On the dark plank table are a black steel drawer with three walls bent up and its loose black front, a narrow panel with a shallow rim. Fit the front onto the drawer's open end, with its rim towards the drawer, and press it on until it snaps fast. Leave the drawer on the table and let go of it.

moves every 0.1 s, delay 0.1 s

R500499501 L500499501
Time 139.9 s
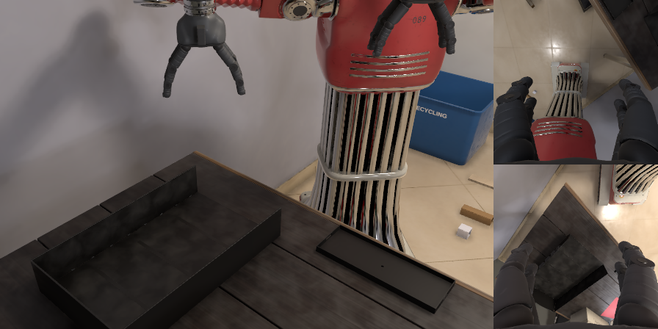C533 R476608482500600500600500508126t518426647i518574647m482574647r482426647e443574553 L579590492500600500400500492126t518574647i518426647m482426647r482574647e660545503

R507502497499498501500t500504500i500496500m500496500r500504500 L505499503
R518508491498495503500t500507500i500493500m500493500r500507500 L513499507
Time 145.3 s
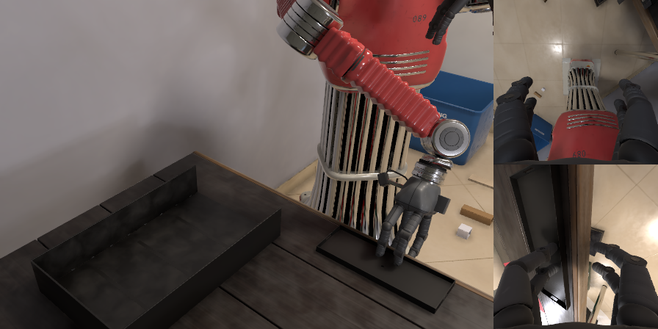C533 R568670428465584459555554564054t518465647i518535646m482535646r482464647e527577484 L614590508500600500400500492126t518574647i518426647m482426647r482574647e694548513

R499498500t500500499
hold
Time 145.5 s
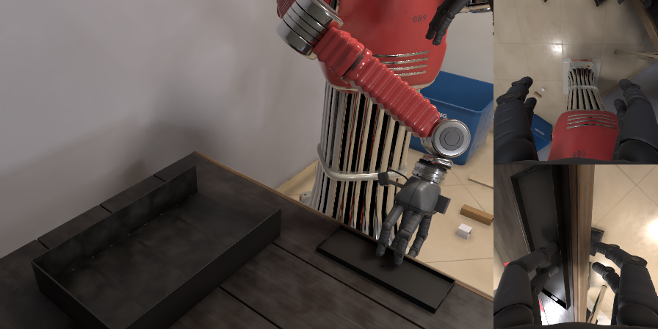C533 R568670428465585460555553564054t518465647i518535646m482535646r482465647e527577484 L614590507500600500400500492126t518574647i518426647m482426647r482574647e694548513

hold
hold
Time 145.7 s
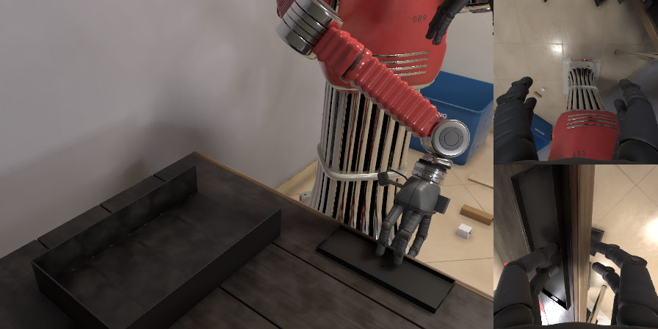C533 R568670428465585460556553564054t518465646i518535646m482535646r482465647e527577484 L614590507500600500400500492126t518574647i518426647m482426647r482574647e694548513

hold
R502499503496499503500i500499500m500499500r500501500
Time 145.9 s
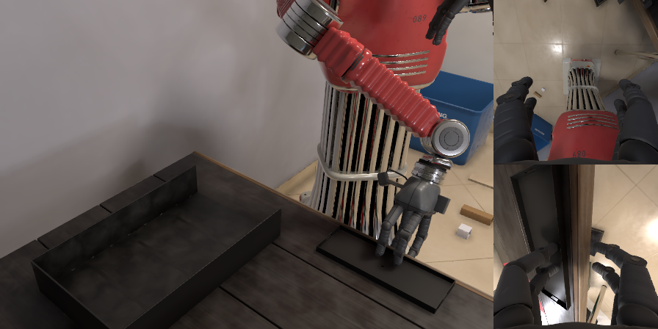C533 R568670428465585460556553564054t518465646i518535646m482535646r482465647e527577484 L614590507500600500400500492126t518574647i518426647m482426647r482574647e694548513

R505499506492499507500t500505500i500492499m500492499r500509499e512507499
R509500510490500509500t500508499i500488498m500488498r500512498e515514499
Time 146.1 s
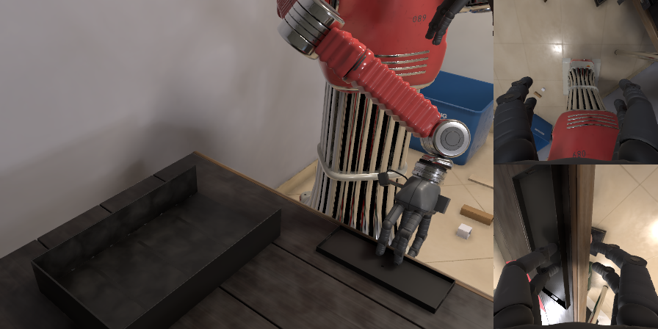C533 R569670429463582456553558562054t518465646i518534646m482534646r482466647e528577484 L614590507500600500400500492126t518574647i518426647m482426647r482574647e694548513

R511501512490500508500t500500501i500500501m500500501r500501500e515514500
R511501512490500508500t500500501i500501501m500501501e520514500
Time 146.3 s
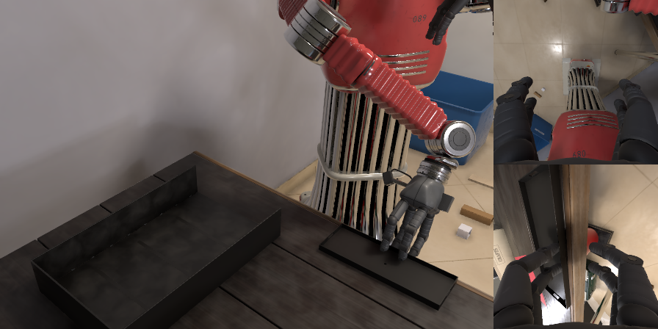C533 R571670431457576450549566557041t518470646i518527645m482527645r482472646e531579483 L614590507500600500400500492126t518574647i518426647m482426647r482574647e694548513

R511501513490500509500t500506499i500492499m500492499r500509498e521515501
R509501512490500509500t500518495i500475492m500475492r500526492e522513502
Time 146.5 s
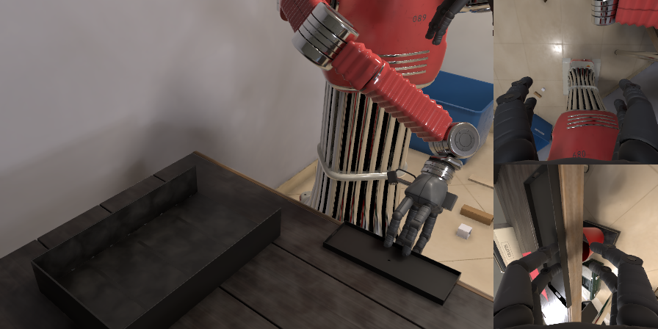C533 R573671433453569445545573552045t518468647i518529647m482529647r482470646e535582483 L614590508500600500400500492126t518574647i518426647m482426647r482574647e694548513

R508500510490500509500t500527490i500464484m500464484r500537484e524511503
R507501508491500509500t500519493i500474488m500474488r500529487
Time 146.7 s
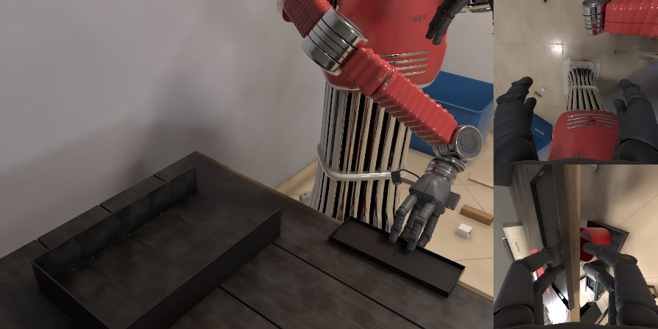C533 R575670435449561440540579546016t518481644i518513642m482513642r482483643e539585484 L614590507500600500400500492126t518574647i518426647m482426647r482574647e694548513

R503501504491500509500t500491505i500516507m500517508r500487506
R499498499490500508500t500486506i500523509m500522509r500484507
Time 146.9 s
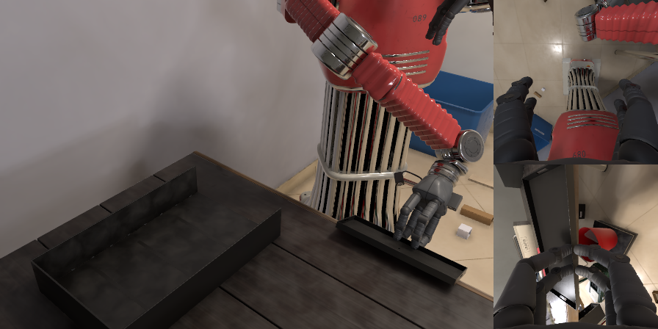C533 R576671436445553436534585541001t518488641i518505639m482506639r482490641e544587485 L614590507500600500400500492126t518574647i518426647m482426647r482574647e694548513

R497496498492500507500t500486506i500524509m500524509r500482507
Rt500496502i500508502m500508502r500493502
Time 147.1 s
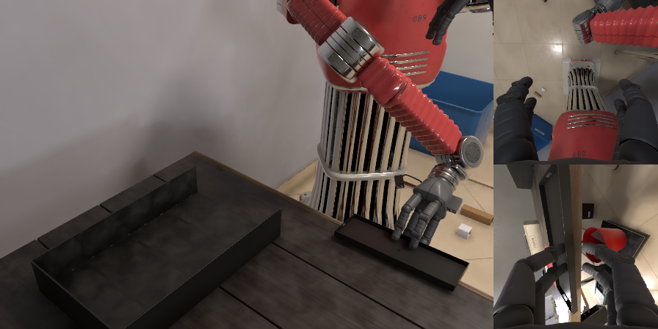C533 R575671436442545432529589534029t518477646i518522646m482522647r482478647e548589485 L614590507500600500400500492126t518574647i518426647m482426647r482574647e694548513

R499498500t500501500i500499499m500499499r500501499
Rt500503499i500495499m500495498r500504499
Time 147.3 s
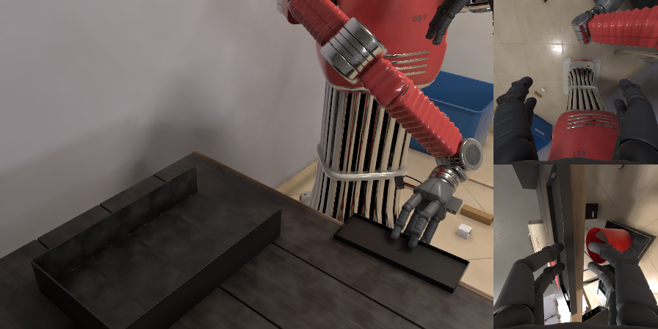C533 R575670435441543431527590533036t518475648i518527648m482527648r482474648e549590486 L614590507500600500400500492126t518574647i518426647m482426647r482574647e694548513

R497497498496500503500t500503499i500496499m500495499r500504499
R494495494491501507500t500507498i500491497m500490497r500510497
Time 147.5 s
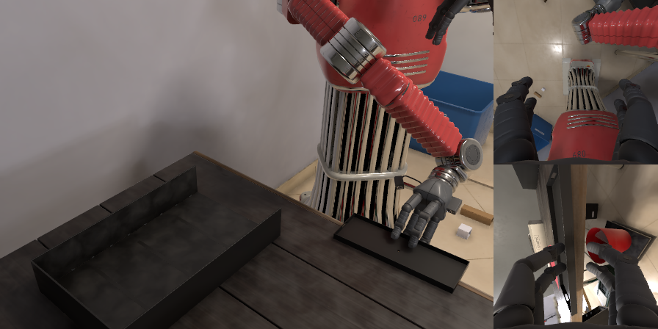C533 R575670435441542431527591532031t518477647i518524647m482524647r482477647e549590486 L614590507500600500400500492126t518574647i518426647m482426647r482574647e694548513

R494496494492501507500t500502500i500498500m500498500r500502500
R497497498496500503500t500504501i500496501m500497501r500503501
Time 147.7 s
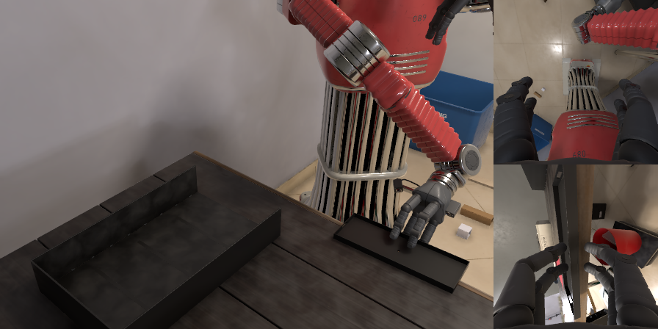C533 R573669434438533429522594525023t518481646i518519645m482519646r482482645e551592486 L614590507500600500400500492126t518574647i518426647m482426647r482574647e694548513

Rt500503501m500498501r500502501
Rt500505500i500495500m500495500r500505500
